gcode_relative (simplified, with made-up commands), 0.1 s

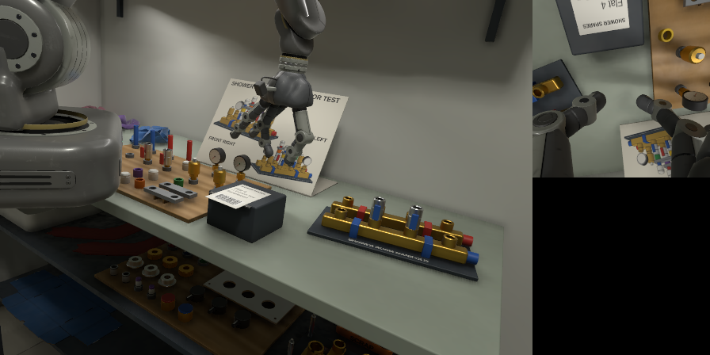R 496 180 143, -2 2 -100, -41 91 2, 41, tips 0 -33 176, 30 124 157, 0 31 178, -30 124 157. Camera 172 -561 330, 36 88 -30, 93 -34 12

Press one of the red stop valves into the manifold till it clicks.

G91 G1 X-15.0 Y18.4 Z-2.1 A0.0 B0.0 C0.0 S40.8
